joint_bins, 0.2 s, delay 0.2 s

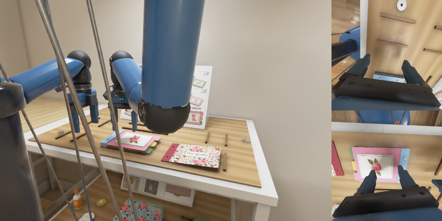R joints -44 1 109 0 -110 33, 333 35 69, -1 0 -100, -21 98 0, 60. L joints -8 -18 128 0 -109 -82, 310 184 68, 0 0 -100, 100 -1 0, 90. Torso joints 714. Base. Camera -222 -291 316, 92 29 -28, 30 -95 1

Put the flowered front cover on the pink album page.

153 113 143 127 125 65 189 94 140 118 128 126 162 243 128 128 128 128
